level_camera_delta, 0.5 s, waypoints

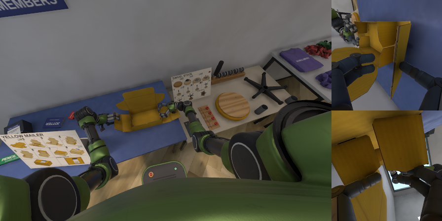R -62 828 452, -92 22 -33, 29 -22 -93, 28, tips 0 -18 125, 12 29 129, -12 26 131. L -349 799 367, 74 62 26, -62 78 -11, 43, tips 0 31 130, 12 -29 130, -12 -29 130. Base. Camera 903, 0 87 49, 100 0 0

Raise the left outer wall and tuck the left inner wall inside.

R499514494502500502509t500491504i500499501m500500499 L563456511510502473499t500498499i500500501m500500501 B500500500
